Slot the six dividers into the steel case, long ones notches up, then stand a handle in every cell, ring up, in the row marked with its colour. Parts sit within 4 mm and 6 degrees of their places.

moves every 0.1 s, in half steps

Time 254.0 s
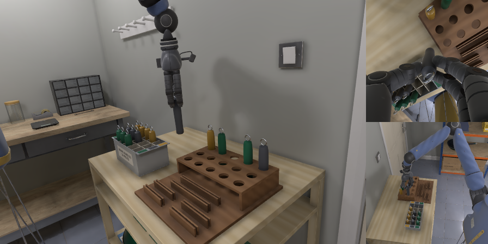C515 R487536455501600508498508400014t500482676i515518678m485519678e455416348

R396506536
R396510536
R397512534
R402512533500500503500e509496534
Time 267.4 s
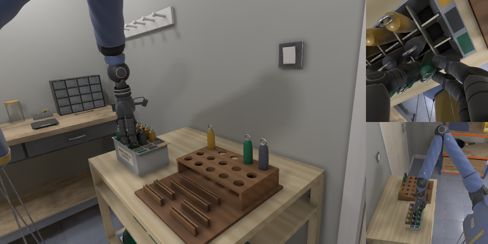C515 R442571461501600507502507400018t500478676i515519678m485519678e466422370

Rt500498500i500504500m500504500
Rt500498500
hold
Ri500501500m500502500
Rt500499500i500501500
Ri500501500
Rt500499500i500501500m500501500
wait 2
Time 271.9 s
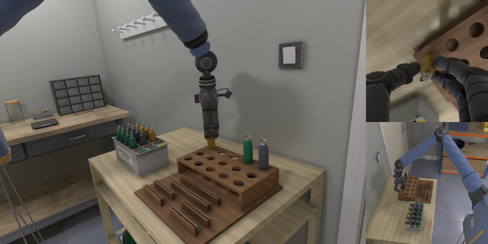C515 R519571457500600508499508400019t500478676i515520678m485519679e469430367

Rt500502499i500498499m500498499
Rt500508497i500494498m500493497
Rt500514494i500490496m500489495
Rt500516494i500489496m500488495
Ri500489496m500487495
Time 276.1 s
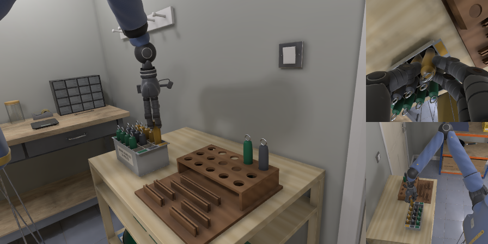C515 R467560465500600507500507400015t500480676i515518677m485518678e463419363

R497562500
R497548500
R496534499
R497522500t500511496i500492498m500490497
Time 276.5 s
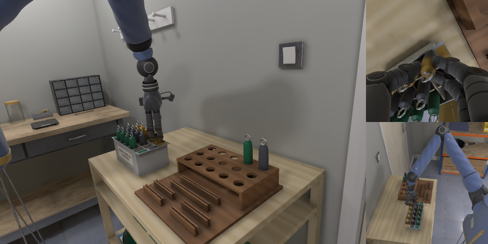C515 R467570465500600508500508400015t500480676i515518677m485518678e467424367

R497510500t500504499i500497499m500497499
Rt500499500i500501500m500501500
Rt500498500i500502500m500502500
Rt500497500i500503500m500503500
Rt500497500i500503500
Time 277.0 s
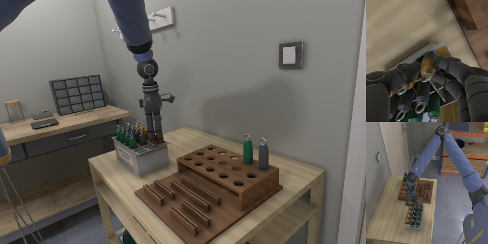C515 R467571465500600508500508400021t500477676i515521678m485521678e467425368

Rm500502500
Rt500499500m500503500
Ri500501500
Rt500499500i500501500
Ri500501500
Ri500501500
hold
R496494499i500501500
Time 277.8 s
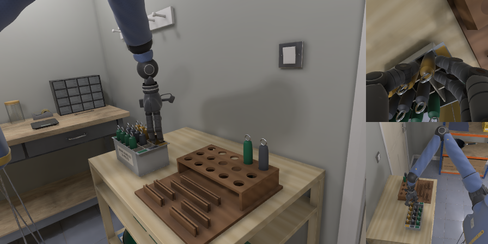C515 R467571465500600508500508400026t500475676i515523678m485524678e467425368

R496476499
R497450500t500498500i500502500m500502499e490490479
R496420501m500502499e481478471
R496402499m500501500
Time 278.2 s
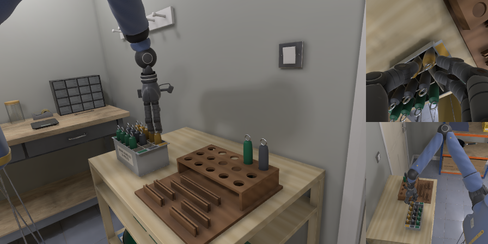C515 R467559465500600508500508400029t500473676i515525678m485525677e464422363

R503402494
R515418490
R542442474
R570468456
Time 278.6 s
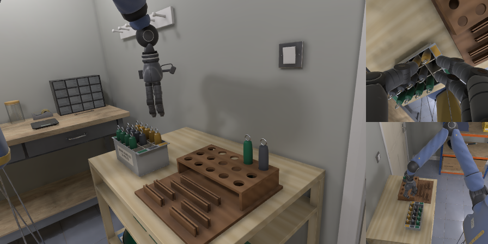C515 R474544461500600508500508400030t500473676i515525678m485525678e458416355

R587490445e499530449
R592504442e503536456
R591512440e505534466
R589510442
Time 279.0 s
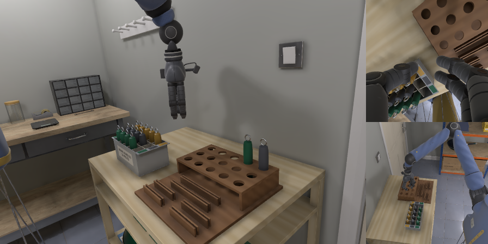C515 R494546448499600508500508400030t500473676i515525678m485525678e458422345

R589510442
R592510442
R592512442500502497500
R594512440e508524491
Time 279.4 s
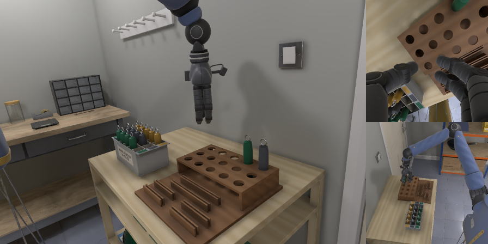C515 R514549436499600509499509400030t500473676i515525678m485525678e458426341

R592510439e510520498
R594510440e513516507
R592510442e514516514
R591510440
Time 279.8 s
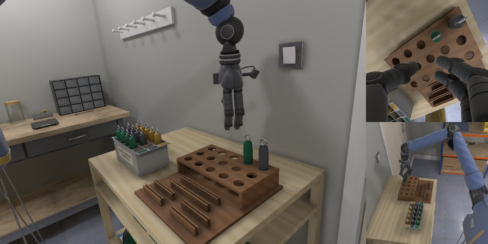C515 R535552423499600509499509400030t500473676i515525678m485525678e460430341

R589510442
R585510446
R570506456499502496500
R547504468
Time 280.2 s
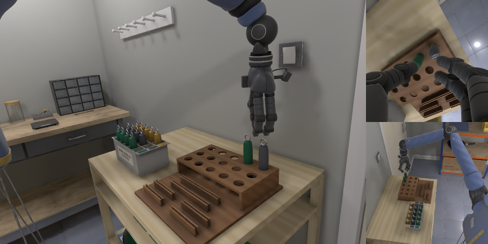C515 R552554412499600508499508400030t500473676i515525678m485525678e463431346

R521500484
R504496496
hold
hold
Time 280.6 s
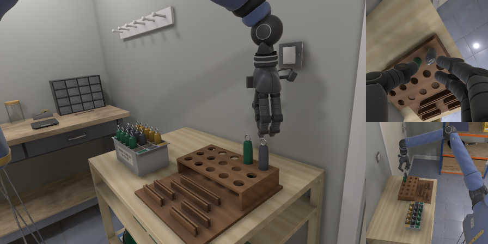C515 R554554410500600508499508400030t500473676i515525678m485525678e463431347

hold
hold
R497498500
hold
hold
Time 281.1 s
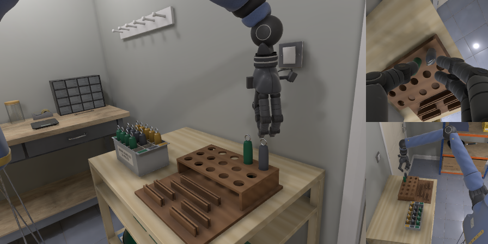C515 R554555411500600508499508400030t500473676i515525678m485525678e463431347

hold
R496512499
R494528497
R493538499e517532503
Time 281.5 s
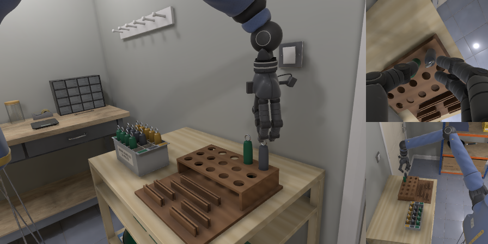C515 R554559410500600508499508400030t500473676i515525678m485525678e464433347

R494540500
R496540499
R496540499t500503500i500496500m500496500
R497528500t500504500m500495500
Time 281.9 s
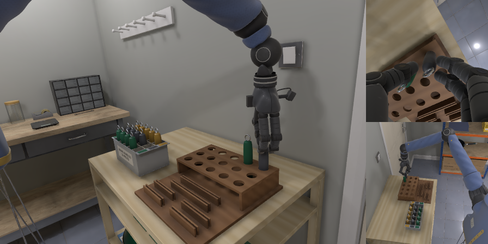C515 R554569410500600508499508400027t500474676i515524678m485524678e466438347

R497520500i500496500m500495500
R497508500t500504500i500496500m500495500
Rt500504500i500496500m500495500
Rt500504500i500496500m500495500
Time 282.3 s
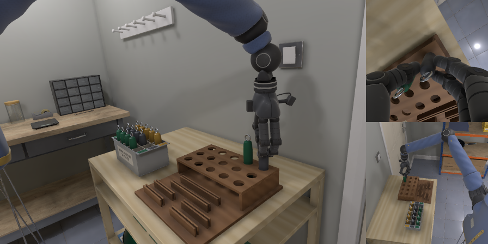C515 R554571410500600508498508400019t500478677i515520678m485519678e467439347

Rt500499500i500500501m500499500
Rt500506498i500496499m500495498
Rt500512495i500491496m500491496
Rt500517493i500488495m500488495
Rm500488495
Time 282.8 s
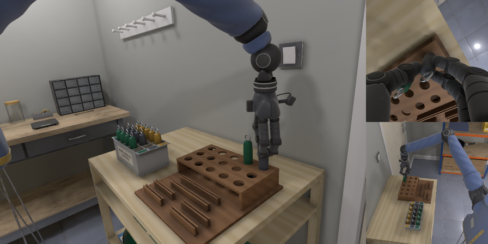C515 R554571410500600508498508400016t500479676i515518678m485518678e467439347

Ri500489496m500487495
hold
R494494500
R494492500
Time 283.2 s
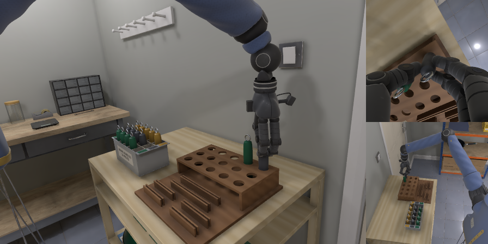C515 R553571410500600508498508400015t500480676i515518677m485517678e467439347

hold
R497494500
hold
hold
R497474500
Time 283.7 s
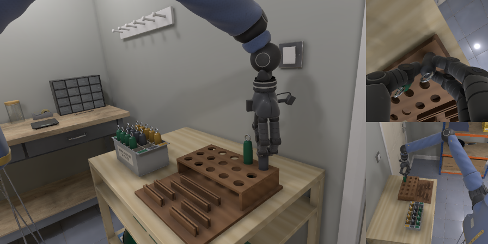C515 R553571410500600508499508400015t500480676i515518677m485517678e467439347

R497450500
R494422500
R494402500e489468506
R496388499
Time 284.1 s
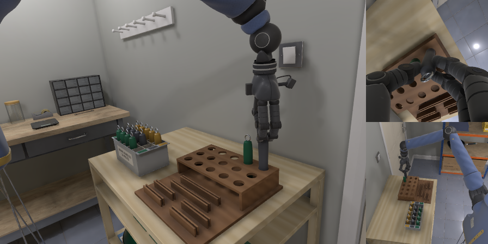C515 R553556410501600508499508400015t500480676i515518677m485517678e463432345

R496388499
R489388503
R479394510
R454408522e479462505
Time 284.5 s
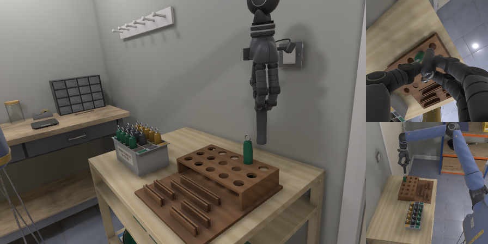C515 R552533411501600508499508400015t500480675i515518677m485517678e457421346

R430426532e479474491
R412448540
R403468546
R402484547
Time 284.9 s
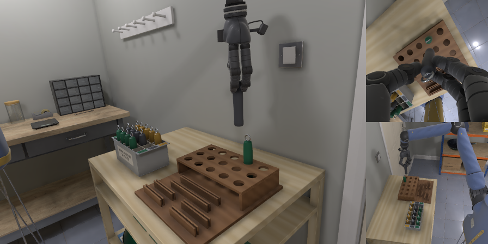C515 R535522419501600508499508400015t500480675i515518677m485517678e451416340

R401492551e482474499
R399498550499500504500e482470505
R396500550
R396506550
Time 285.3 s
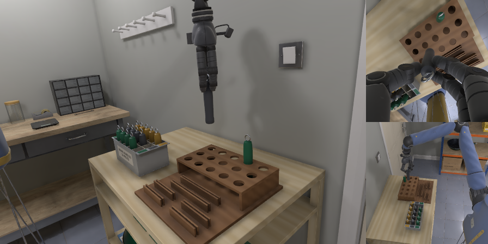C515 R514521430501600507498507400015t500480675i515518677m485517678e446410339

R400512549
R402522547
R405530547499500501500
R405534547
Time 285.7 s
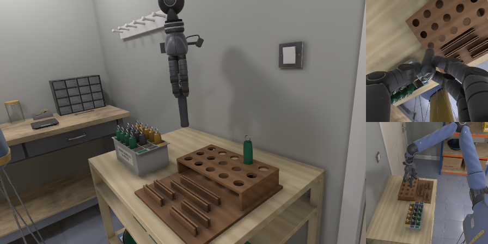C515 R493526441501600506498506400015t500480675i515518677m485517678e446410339

R405536547
R405536547e520516517
R406534546
R407534544
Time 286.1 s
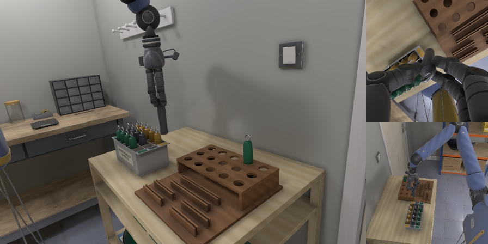C515 R474534451501600506498506400015t500480675i515518677m485517678e449410345

R412534543
R429526534
R448518525
R471508513
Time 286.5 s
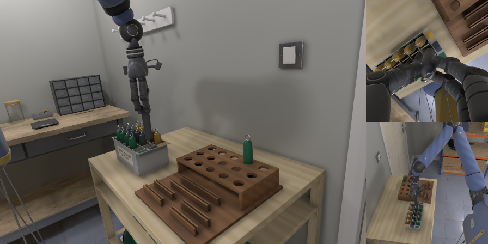C515 R459540458501600506498506400015t500480675i515518677m485517678e452408354

hold
hold
hold
hold
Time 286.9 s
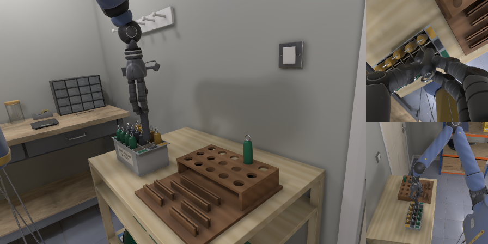C515 R458541458500600507498507400015t500480675i515518677m485517678e452408353

hold
R496498501
R496500501
hold
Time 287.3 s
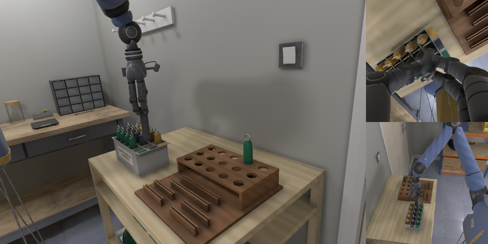C515 R458541459500600506498506400015t500480675i515518677m485517678e452409354

hold
hold
R497510500500496500500
R499526499500492500500
R499536499
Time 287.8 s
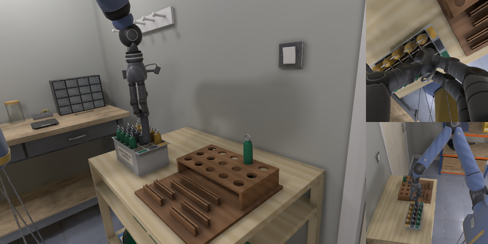C515 R458544459500600506501506400015t500480675i515518677m485517678e454410355

R499540499
R497544500
R494550500
R496562499
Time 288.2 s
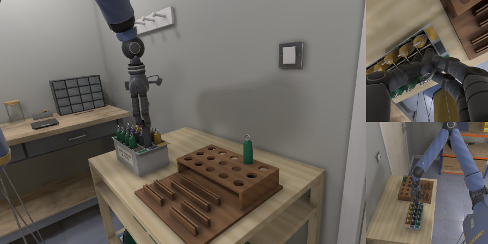C515 R458555459499600506502506400015t500480675i515518677m485517678e458414359

R497568500e533542518
R497560500e530542515
R497548500
R496532499
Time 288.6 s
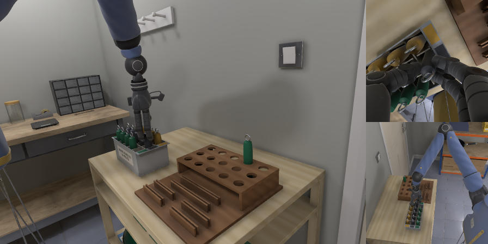C515 R458568459499600506502506400015t500480675i515518677m485517678e464421363

R496520499t500511496i500492497m500489496
R497508500t500504499i500497499m500496499
Rt500499500i500501500m500501500
R497498500t500498500i500502500m500502500
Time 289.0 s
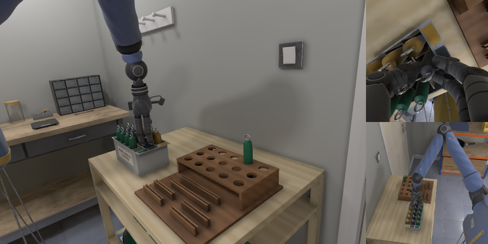C515 R458571459499600507502507400017t500479676i515519678m485519678e465422364

Rt500497500i500503500m500503500
Ri500503500m500503500
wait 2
Rt500501500
Rt500499500i500501500m500502500
Ri500502500
